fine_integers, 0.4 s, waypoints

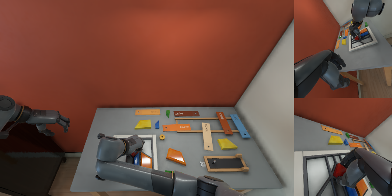R 429 86 32, 1 0 -100, 70 -71 1, 34, tips 16 20 124, 26 70 125, 6 71 125, -13 42 56. L 441 420 152, 1 -1 -100, -51 86 -1, 37, tips 17 -20 124, 26 -74 125, 6 -74 125, -13 -40 67. Base. Camera 132 5 683, 71 4 -70, 5 -100 0
42903,8625,3158,28987,11916,94,3379,1624,2007,12355,2563,7015,12487,560,7057,12465,-1348,4200,5639,44064,41957,15198,-8362,30252,-136,3723,1705,-2003,12356,2596,-7358,12453,560,-7394,12464,-1311,-4027,6676,0,0,0

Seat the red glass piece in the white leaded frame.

42914,8639,3237,28988,11915,97,3935,1611,1702,12369,2567,7366,12498,560,7400,12487,-1336,4205,5630,44061,41959,15196,-8362,30252,-138,3725,1690,-2001,12377,2565,-7419,12526,560,-7339,12415,-1331,-4025,6662,0,0,-4
